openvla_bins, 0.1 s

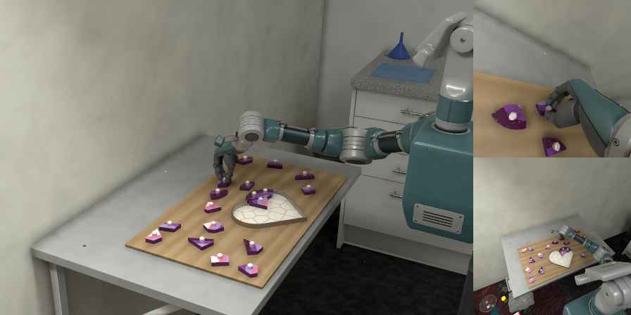R -35 60 1858, -1 91 41, -61 -33 72, 10, tips 15 35 124, 24 61 125, 6 60 125, -10 40 65, -21 39 59. Base. Camera 849, 2 -91 -41

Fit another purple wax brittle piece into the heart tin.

128 128 128 128 128 128 13 128 129 128 128 127 128 128 126 128 128 128 128 128 128 128 128 128 128
